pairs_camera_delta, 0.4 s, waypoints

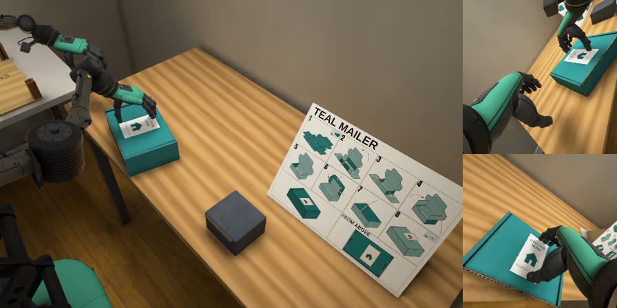R -303 -121 1114, -4 70 72, 89 -30 34, 81, tips 15 -1 124, 21 95 125, 4 95 125, -12 95 122, -28 97 106. L -474 -276 1194, 26 66 70, -97 19 18, 73, tips 15 -3 124, 21 -91 125, 4 -91 125, -12 -91 121, -27 -92 108. Base. Camera 848, 0 -69 -73

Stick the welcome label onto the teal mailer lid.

R: position x=+5 y=+8 z=+14 rotation rx=+1.0 ry=+1.1 rz=-1.7 grip=-1 thumb thumb_x=+0 thumb_y=+0 thumb_z=+0 index index_x=+0 index_y=+0 index_z=+0 middle middle_x=+0 middle_y=+0 middle_z=+0 ring ring_x=+0 ring_y=+0 ring_z=+0 little little_x=+0 little_y=+0 little_z=+0 | L: position x=+0 y=+0 z=+0 rotation rx=-0.1 ry=-0.3 rz=-0.1 grip=-1 thumb thumb_x=+0 thumb_y=+0 thumb_z=+0 index index_x=+0 index_y=-1 index_z=+0 middle middle_x=+0 middle_y=+1 middle_z=+0 ring ring_x=+0 ring_y=+2 ring_z=+0 little little_x=+0 little_y=+0 little_z=+1 | base forward=+0 left=+0 turn_left=+0.0
